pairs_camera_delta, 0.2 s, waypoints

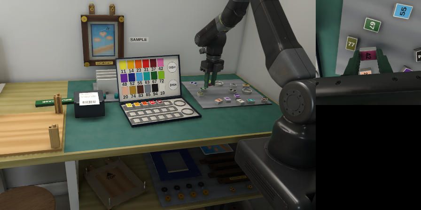R 253 -102 1382, -5 89 45, 83 -22 52, 33. Base. Camera 1382, 5 -89 -45

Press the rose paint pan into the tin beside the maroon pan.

position x=-55 y=+15 z=-36 rotation rx=+1.1 ry=-19.3 rz=-9.7 grip=-10 | base forward=+0 left=+0 turn_left=+0.0
